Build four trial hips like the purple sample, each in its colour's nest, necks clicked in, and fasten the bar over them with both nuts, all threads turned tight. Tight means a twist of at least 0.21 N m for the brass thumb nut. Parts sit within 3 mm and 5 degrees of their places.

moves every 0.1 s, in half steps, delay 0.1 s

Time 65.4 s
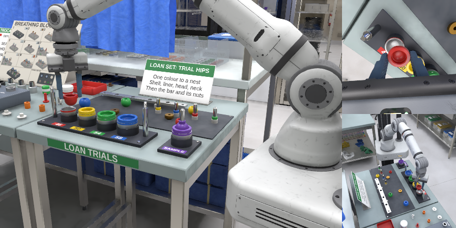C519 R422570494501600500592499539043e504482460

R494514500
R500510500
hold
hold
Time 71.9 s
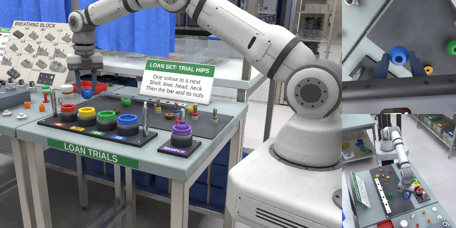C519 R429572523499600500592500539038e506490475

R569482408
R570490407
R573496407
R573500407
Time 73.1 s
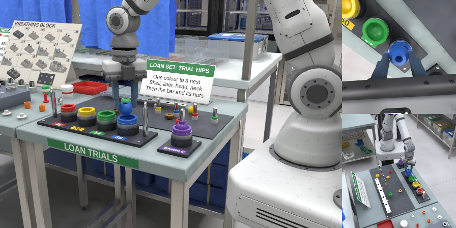C519 R469570472500600501592500539038e536453446

hold
hold
hold
hold
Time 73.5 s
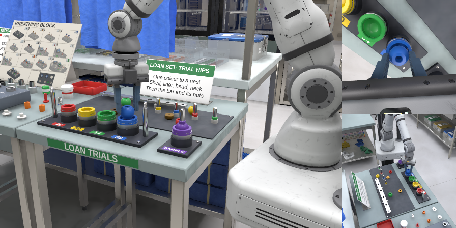C519 R470572471500600500592500539038e536453446

R500508500
R501514499
R501516499
R501514499
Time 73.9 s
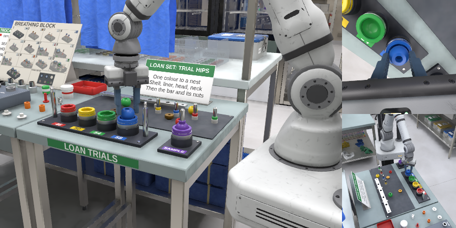C519 R470574471500600500592500539038e535454446

R500512500
R500508500
R500504500
hold
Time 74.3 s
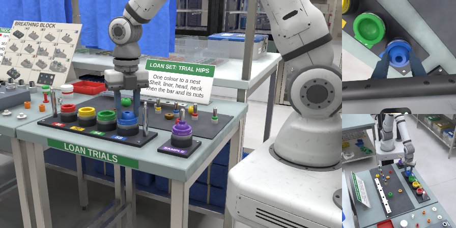C519 R470576471500600500592500539038e533454446

hold
hold
hold
hold
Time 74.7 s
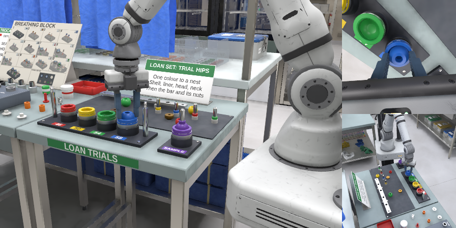C519 R470576471500600500592500539038e533454446

hold
R500500500500500500510
hold
hold
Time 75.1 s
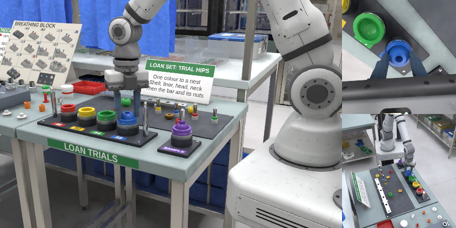C519 R470576471500600500592500539045e533454447

hold
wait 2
R500476503
R498454511
R492454547
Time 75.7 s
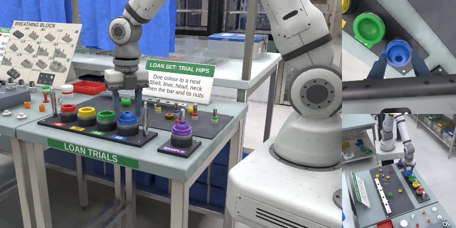C519 R470574471500600500592500539048e534454446

R487474584
R484490608
R484496611
R484498608
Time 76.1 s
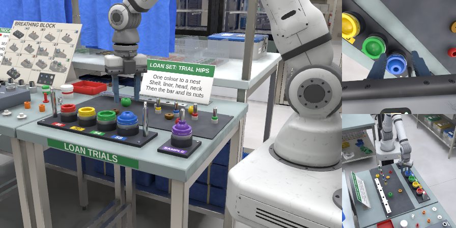C519 R467568486500600500592500539048e534455452

R483500610
R484500608
R484500608
R484502608
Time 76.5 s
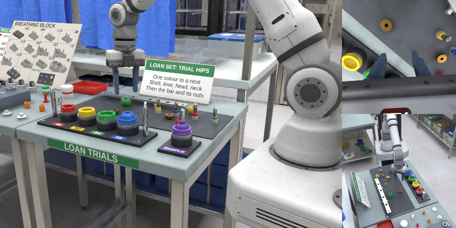C519 R464567508500600500592500539048e529462463

R483508607
R486524594
R490540575
R493546543
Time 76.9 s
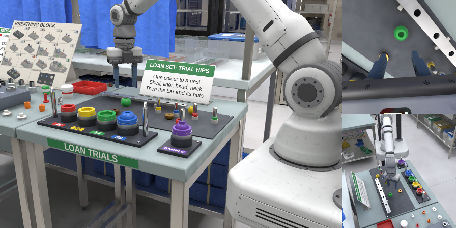C519 R460570530500600500592500539048e524472476

R496540516
R500528500
R501518499
hold
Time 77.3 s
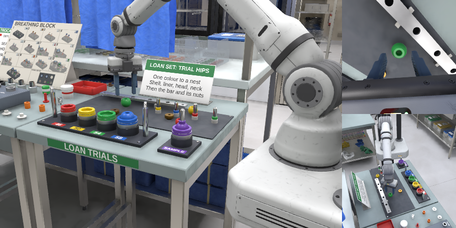C519 R459578536500600500592500539048e521478481

hold
hold
R500500500
R500502500
R500510500
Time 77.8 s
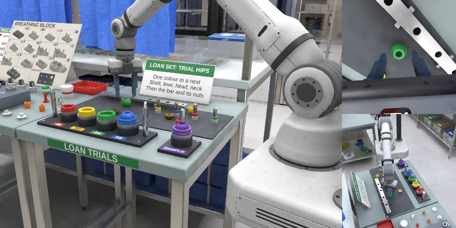C519 R459579536500600500592500539048e521478481

R501516499
R501520499
R501518499
R500516500
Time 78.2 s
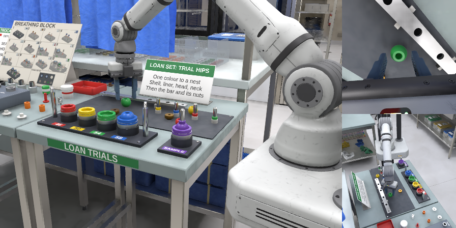C519 R460582536500600500592500539048e520479481

R500512500
hold
hold
R500498500500500500483
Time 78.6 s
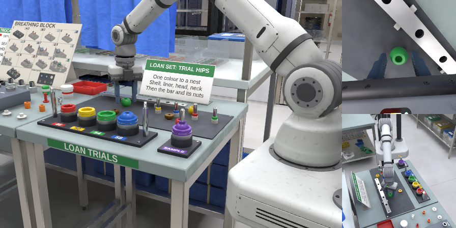C519 R460584536500600500592500539048e520480482

hold
hold
hold
hold
R500500500500500500493
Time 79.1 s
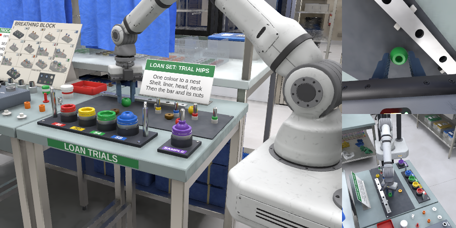C519 R460584536500600500592500539035e520480482

hold
hold
R500476494
R498450485
R496434458
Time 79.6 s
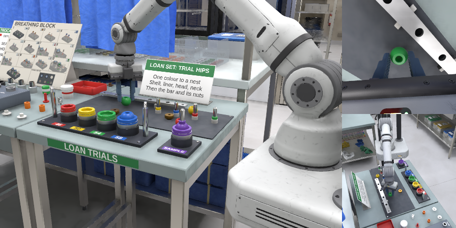C519 R459581535500600500592500539035e520480481

R493438431
R490454408
R488470399
R488486393
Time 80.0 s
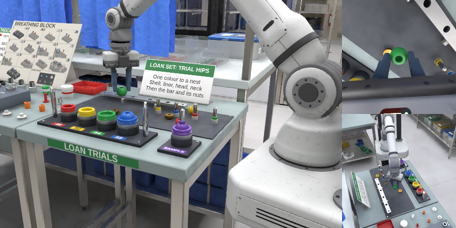C519 R458570520500600501592500539035e523470472

R489494391
R489498391
R488500393
R488502399
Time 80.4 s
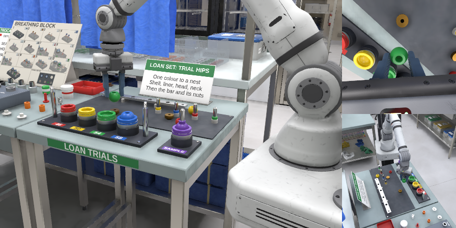C519 R456569497500600501592500539035e525463460

R490502411
R493504434
R494506456
R499508477
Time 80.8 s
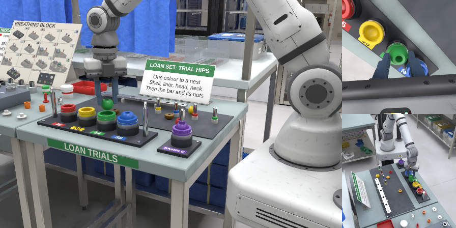C519 R454570481500600501592500539035e525460452

R500510492
hold
hold
R500500500
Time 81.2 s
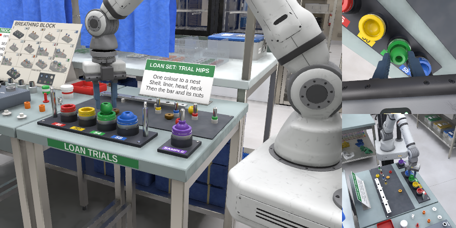C519 R454572479500600500592500539035e524461451

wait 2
R500506500
R501512499
R501516499
R501514499
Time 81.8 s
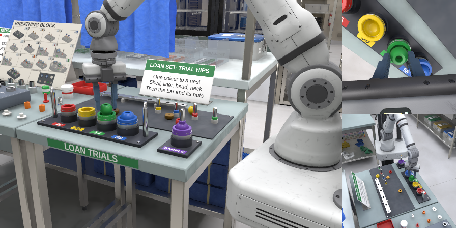C519 R454573479500600500592500539035e524461451

R500510500
R500508500
hold
hold
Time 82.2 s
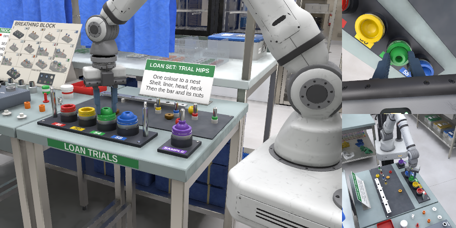C519 R454576478500600500592500539035e523462451

hold
R500500500500500500510
hold
hold
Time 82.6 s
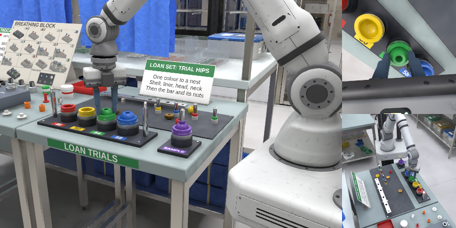C519 R454576478500600500592500539040e523462451

hold
hold
hold
R500474500
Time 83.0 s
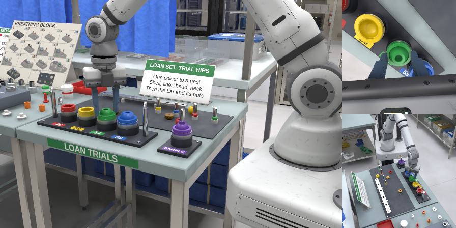C519 R454576478500600500592500539045e522462451

R507450504
R536452520
R567474540
R587490554
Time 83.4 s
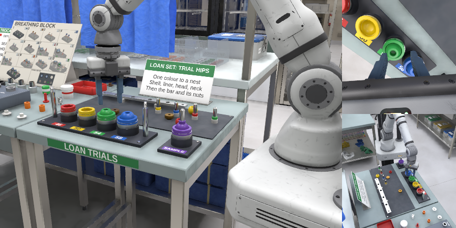C519 R458568481500600500592500539045e527459451

R594496555
R595498556
R595498556
R597500557
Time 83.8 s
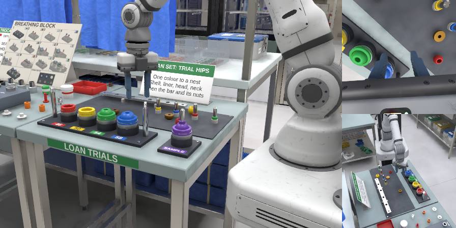C519 R478567493499600500592501539045e539453453

R597500557
R597500557
R595502556
R595506556
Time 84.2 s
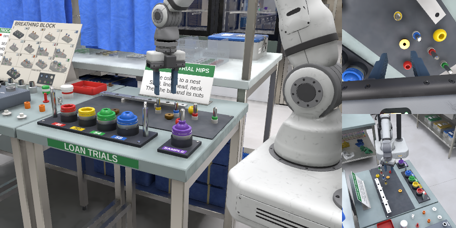C519 R498568505499600500592501539045e549450456

R593510556
R581526548
R561540537
R533548520
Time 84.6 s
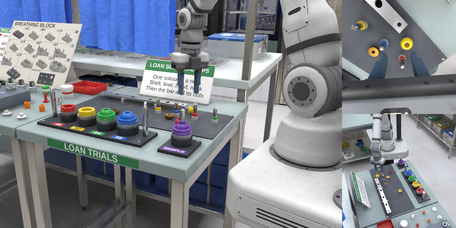C519 R515571515499600500592501539045e555450460

R510542507
R500530500
R500518500
R500510500
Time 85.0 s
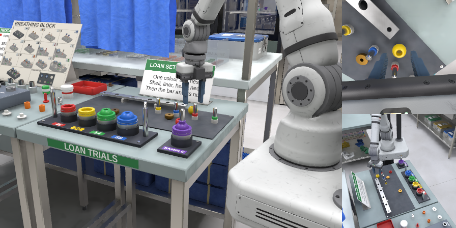C519 R518579517500600500592500539045e554452465

hold
hold
hold
R501508499
R501516499
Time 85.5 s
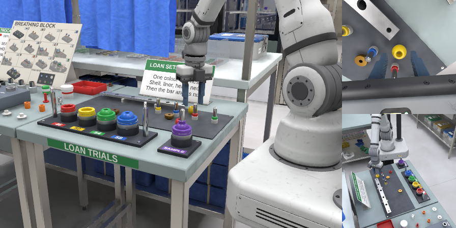C519 R518580517500600500592500539045e553453466

R500520500
R500518500
R500514500
R500510500
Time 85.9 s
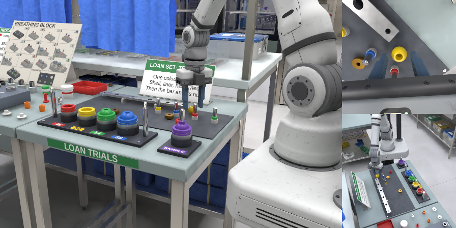C519 R518584517500600500592500539045e552454468

hold
hold
R500500500500500500482
hold
hold
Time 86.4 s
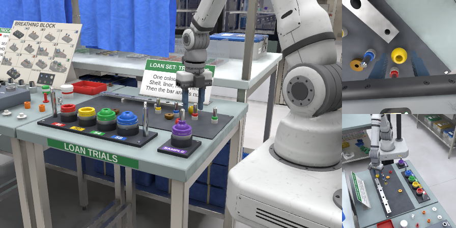C519 R518585517500600500592500539045e551454469

hold
hold
hold
hold
hold
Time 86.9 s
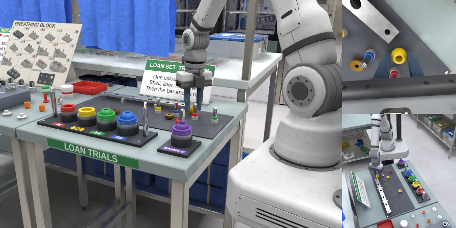C519 R518585517500600500592500539031e551455469

hold
R500498500500500500494
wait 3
R499476499
R493448496
R473428488
